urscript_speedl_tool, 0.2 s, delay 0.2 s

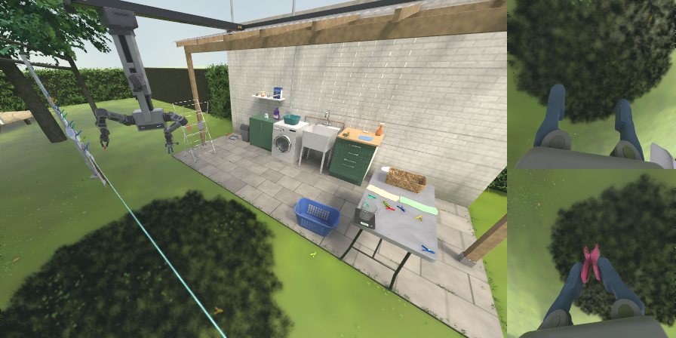R -1639 758 1709, -30 95 -11, 62 28 73, 17. L -951 858 1737, 3 95 -30, 4 -30 -95, 72. Base. Camera 2015, 0 53 85, 100 1 0

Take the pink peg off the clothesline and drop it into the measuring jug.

speedl(in_tool([-0.030, 0.083, 0.206, -0.04, -0.09, 0.02]), a=5) # right
rq_move(255) # right
speedl(in_tool([0.000, 0.000, 0.000, 0.00, 0.00, 0.00]), a=5) # left
rq_move(1) # left
set_base([0.000, 0.000, 0.00])
